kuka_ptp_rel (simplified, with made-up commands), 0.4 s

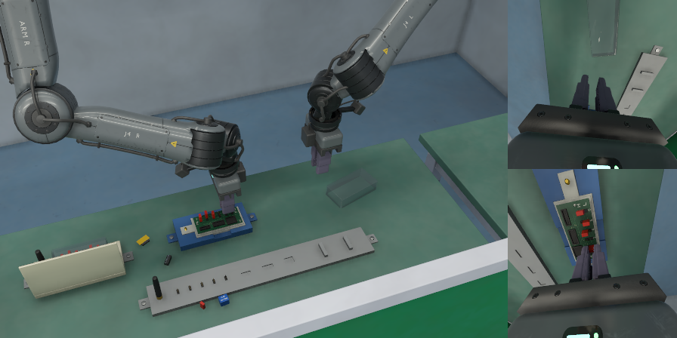R joints 25 11 -84 83 -60 -59 51, 205 30 50, 0 3 -100, -100 0 0, 9. L joints 25 59 -79 117 -55 -47 39, 211 254 117, 0 0 -100, 100 0 0, 17. Torso joints 653. Base. Camera 999 -158 969, -68 22 -70, 31 95 -1

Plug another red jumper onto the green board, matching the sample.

R: PTP_REL {A1 -0.01, A2 -0.02, A3 -0.03, A4 -0.04, A5 0.05, A6 -0.03, A7 0.00}
R: GRIP(23.9)
